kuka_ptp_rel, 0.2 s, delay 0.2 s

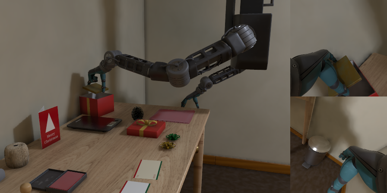R joints -36 55 -5 112 17 -33 40, 353 -395 624, 0 0 -100, 100 0 0, 96, tips 15 -12 123, 21 106 124, 4 106 125, -13 107 122. L joints 57 31 -41 64 50 -52 1, 769 265 901, 21 -6 -98, -94 27 -22, 63, tips 16 6 124, 15 -99 125, 7 -45 63, -11 -43 56. Torso joints 362. Base. Camera 56 1632 1222, 29 -92 -24, -95 -30 -1

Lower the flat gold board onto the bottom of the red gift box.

R: PTP_REL {A1 0.08, A2 -0.02, A3 -0.05, A4 -0.02, A5 0.01, A6 -0.02, A7 -0.01}
L: PTP_REL {A1 -0.94, A2 -0.38, A3 -0.03, A4 -1.07, A5 -0.05, A6 1.56, A7 -0.73}
L: GRIP(47.2)
L: SET_thumb({thumb_x -1.5, thumb_y -0.8, thumb_z 0.0})
